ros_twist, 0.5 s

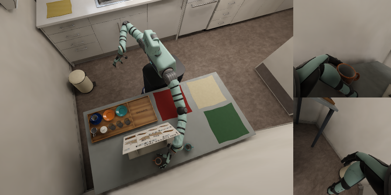R 403 -292 839, -5 1 -100, 100 0 -5, 72, tips 13 -3 105, 18 81 105, 3 82 106. L 509 765 882, 84 -32 -44, -37 -93 -3, 80, tips 13 7 104, 18 -85 106, 4 -86 105. Base. Camera 556 690 2066, -18 -35 -92, -88 48 -2

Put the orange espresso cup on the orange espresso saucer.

right_twist: {linear: {x: 0.000, y: 0.000, z: 0.000}, angular: {x: 0.00, y: 0.00, z: 0.00}}
right_gripper: {position: 0.072}
right_thumb: {thumb_x: 0.000, thumb_y: 0.000, thumb_z: 0.000}
right_index: {index_x: 0.000, index_y: 0.000, index_z: 0.000}
right_middle: {middle_x: 0.000, middle_y: 0.000, middle_z: 0.000}
left_twist: {linear: {x: 0.000, y: 0.000, z: 0.000}, angular: {x: 0.00, y: 0.00, z: 0.00}}
left_gripper: {position: 0.064}
left_thumb: {thumb_x: -0.002, thumb_y: -0.019, thumb_z: 0.000}
left_index: {index_x: 0.000, index_y: 0.014, index_z: 0.000}
left_middle: {middle_x: 0.000, middle_y: 0.018, middle_z: 0.000}
cmd_vel: {linear: {x: 0.000, y: 0.000}, angular: {z: 0.000}}
